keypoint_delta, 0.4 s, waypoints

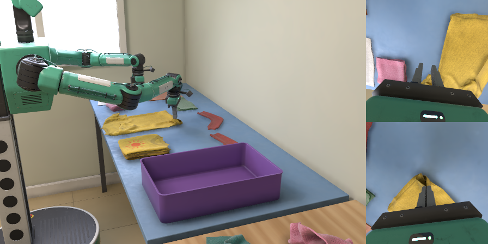R -54 681 1974, 2 99 14, -21 14 -97, 1. L -271 626 2205, 0 100 0, 33 0 -94, 22. Base. Camera 740, -1 34 94, 100 2 0

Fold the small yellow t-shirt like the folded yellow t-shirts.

R506500515500500498502499507 L500500500 B500500500
